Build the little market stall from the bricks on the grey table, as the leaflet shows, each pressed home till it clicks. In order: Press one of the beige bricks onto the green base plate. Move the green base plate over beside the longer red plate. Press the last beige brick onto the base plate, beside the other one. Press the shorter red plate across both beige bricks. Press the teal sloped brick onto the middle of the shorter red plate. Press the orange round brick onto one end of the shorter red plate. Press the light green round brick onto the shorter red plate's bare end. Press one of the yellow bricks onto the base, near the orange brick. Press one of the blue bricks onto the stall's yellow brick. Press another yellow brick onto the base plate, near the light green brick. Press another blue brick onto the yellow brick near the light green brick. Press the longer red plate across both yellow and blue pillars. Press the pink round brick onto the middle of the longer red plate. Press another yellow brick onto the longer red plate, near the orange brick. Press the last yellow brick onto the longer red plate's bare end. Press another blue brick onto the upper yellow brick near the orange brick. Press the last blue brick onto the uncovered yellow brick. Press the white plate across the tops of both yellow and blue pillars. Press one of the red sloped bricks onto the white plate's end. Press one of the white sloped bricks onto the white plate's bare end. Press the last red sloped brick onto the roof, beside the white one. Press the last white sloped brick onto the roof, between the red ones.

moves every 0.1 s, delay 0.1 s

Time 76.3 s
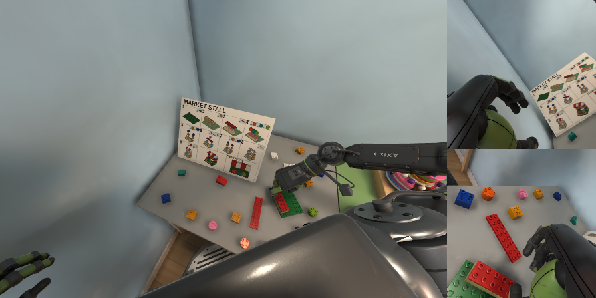C552 R558638307500600500402499479035t518514615i517584619m504545589r490540566l478539559e627547276 L415593246533564569472577442042t515482624i524424626m506425625r490460566l479461559e404524156 E481551

Rt500478504i503514502m502552527
Rt498489500i504502501m501538508
Rt498495499i504501500m500518500
hold
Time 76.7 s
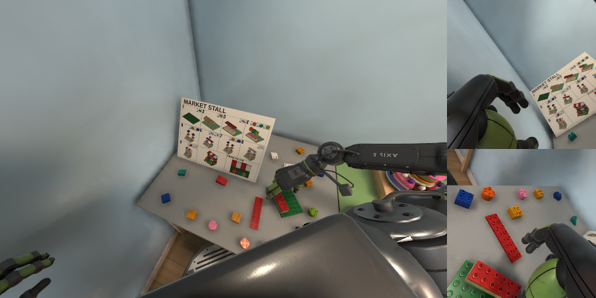C552 R558638307500600499402499479096t517489623i522604625m507601626r490540566l478539559e627547276 L415593246533564569472577442042t515482624i524424626m506425625r490460566l479461559e404524156 E481551

hold
R489499504500501500500t500505501i500493501m500494500
R476498508t500511501i500485501m500488500
R464498512500502500500t500514501m500488500
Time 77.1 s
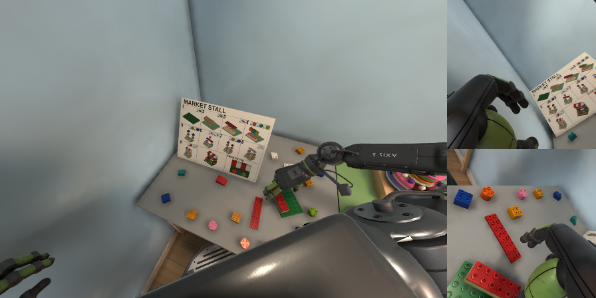C552 R555638308499600500402499480096t515491624i524601625m506602625r490540566l478539559e626550279 L415593246533564569472577442042t515482624i524424626m506425625r490460566l479461559e404524156 E481551

R456498515500503499500t499513500i500489500m500488500
R452497516500504499500t499512500i500489500m500488500e485536528
R450497516500504500500t500513500i500489500m500488500
R450497516501504500500t500513500i500489500m500488500
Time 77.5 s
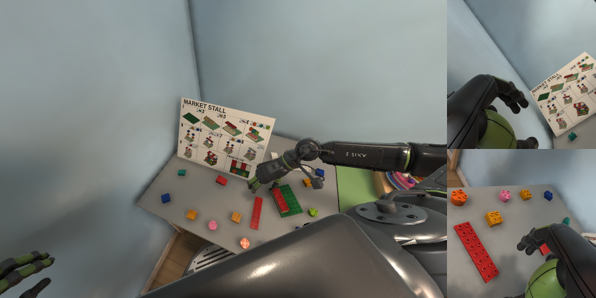C552 R539638313500600499401500484067t515505624i524586626m506588625r490540566l478539559e622562287 L415593246533564569472577442042t515482624i524424626m506425625r490460566l479461559e404524156 E481551

R450499516500504500500t500503500i500500499m500499500
R450500517500504500500t500506499i500498499m500497499r500500498l501500499
R450501517500504500500t500502500i500497500m500496500r500500501l501500500
R450502516501504501500t500503500m500495500r500500501
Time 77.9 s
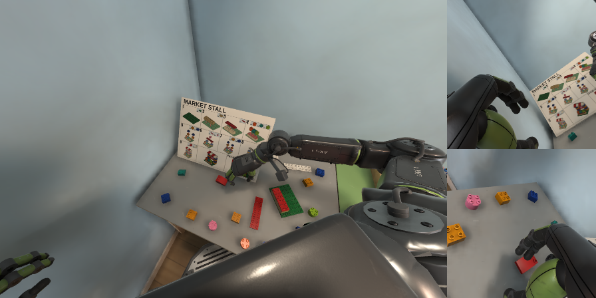C552 R514637321500600499400500490048t515516624i524579625m506580625r490540565l479539559e605580304 L415593246533564569472577442042t515482624i524424626m506425625r490460566l479461559e404524156 E481551

R450503516501504501500i500500501m501500500r500500501l500500501
R450504516500504500500t500506500i500498500m500499500r500500499l500500499
R450505516500504500500t500502500r500500499l500500501
R451506516501504500500t500505499i500496499m500496499r500500498l500500499e454512517
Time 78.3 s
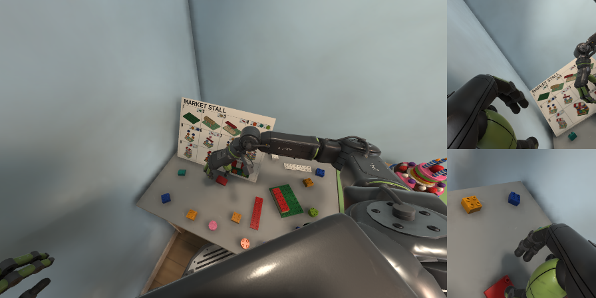C552 R492639328500600499400500496041t515520624i524575626m506577625r490540566l479539559e585589314 L415593246533564569472577442042t515482624i524424626m506425625r490460566l479461559e404524156 E481551

R452507515501504500500t500497500i500501500m500499500r500500501l500500501e453509514
R451508516501504501500t500497500r500500501e452509511
R452510515500505501500e452508508
R455509515500505500500
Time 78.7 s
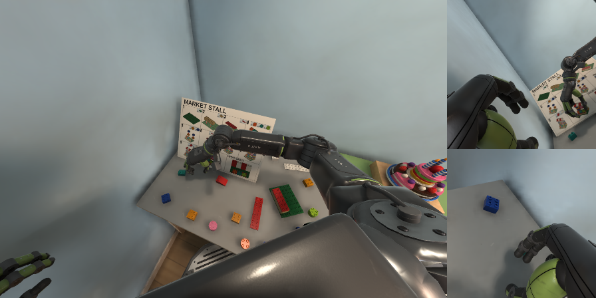C552 R470643334500600500400500502041t515519624i524575625m506575625r490540566l479539560e564593319 L415593246533564569472577442042t515482624i524424626m506425625r490460566l479461559e404524156 E481551

R460509514501503500500
R470509510
R481508506
R492505503
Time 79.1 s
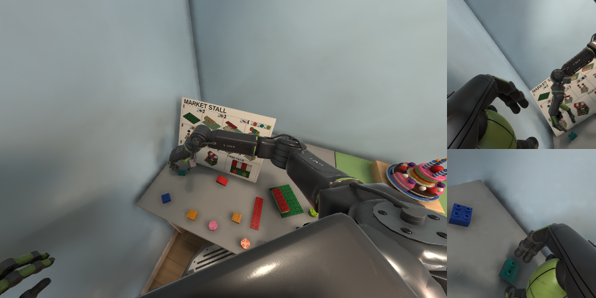C552 R454647339501600500400501506042t515519624i524575625m506575625r490540566l479539560e549594319 L416593246533564569472577442042t515482624i524424626m506425625r490460566l479461559e405524156 E481551

R499501501
hold
R501499500
R501501500500501501500
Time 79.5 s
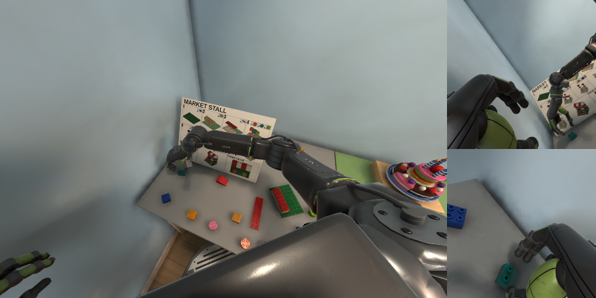C552 R453648340501600500400501506042t515519624i524575625m506575625r490540566l479539560e548594319 L416593246533564569472577442042t515482624i524424626m506425625r490460566l479461559e404524156 E481551

R500508500
R501515500
R501518500500500501500
R501515501
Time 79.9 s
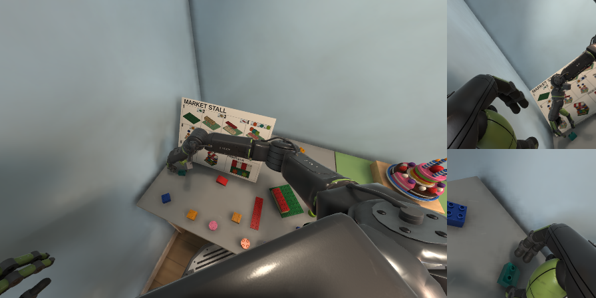C552 R453653340500600500400500507042t515518624i524575625m506575625r490540566l479539560e548597317 L416593246533564569472577442042t515482624i524424626m506425625r490460566l479461559e404524156 E481551

R501509500
hold
hold
hold
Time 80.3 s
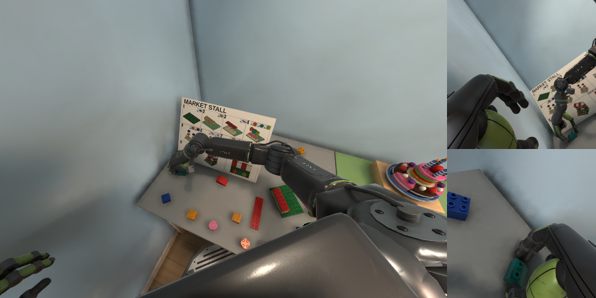C552 R453656340499600500400499507042t515518624i524575625m506575625r490540566l479539560e547598317 L416593246533564569472577442042t515482624i524424626m506425625r490460566l479461559e404524156 E481551

hold
hold
R502498500
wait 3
Rt500512500i500488500m500489500
hold
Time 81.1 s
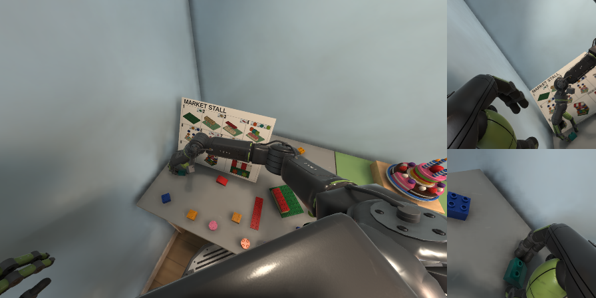C552 R453656340499600500400499507041t515519624i524575625m506575625r490540566l479539560e548598317 L416593246533564569472577442042t515482624i524424626m506425625r490460566l479461559e404524156 E481551

Rt500511500i500488500m500489500
Rt501508498i499497499m500498499r500500499l500500499
Rt503524492i498491496m500492495r500500497l501500497
Rt505537484i497484493m499485492
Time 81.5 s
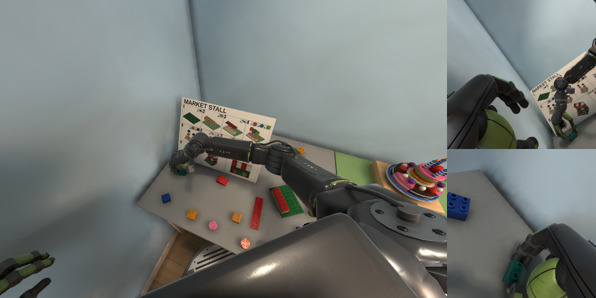C552 R453656340499600500400499507028t515525625i524567626m506568626r490540566l478539559e548598317 L416593246533564569472577442042t515482624i524424626m506425625r490460566l479461559e404524156 E481551

R502493500t504536484i498482493m499483492r500500497
R503481500t504536484i498479493m499481492r500500497l501500497
R511474497500496500500
R526477492500488500500i497479493r500500497
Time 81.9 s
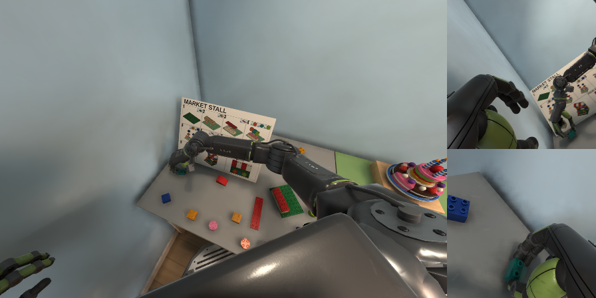C552 R454651340499600500400499506025t515528624i524568625m506568625r490540562l479539556e551595318 L416593246533564569472577442042t515482624i524424626m506425625r490460566l479461559e405524156 E481551

R540482488500481500500r500500497l500500498
R548486486500477500500
R552489484500475500500
R553491483499474500500r500501498l500501498
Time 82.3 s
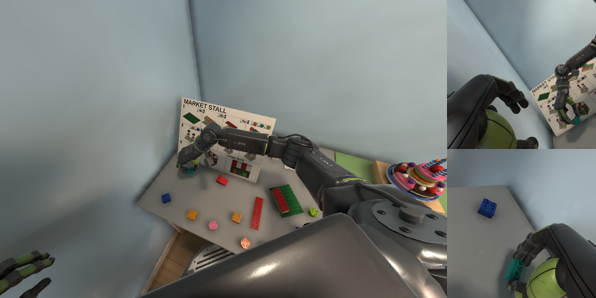C552 R471644335499600501403499477025t515528624i524568625m506568625r490540559l479539553e567592319 L416593246533564569472577442042t515482624i524424626m506425625r490460566l479461559e404524156 E481551

R553491484499474499500
R553492484500474499500
R553494484500474500500r499501499l500501499
R553495484499475500500
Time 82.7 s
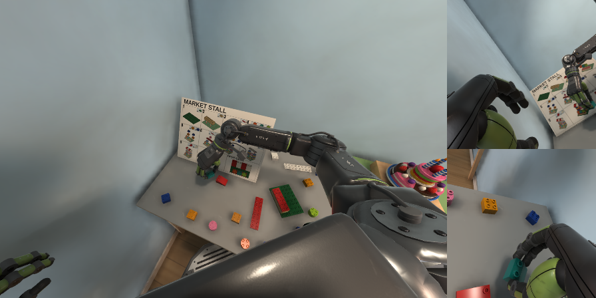C552 R493640327499600501418500442025t515528624i524568625m506568625r491541557l479540552e582588316 L415593246533564569472577442042t515482624i524424626m506425625r490460566l479461559e404524156 E481551

R554495484499475499500
R554496484499474499500r500502499l500501500
R553497484499474499500
R553499483500474499500
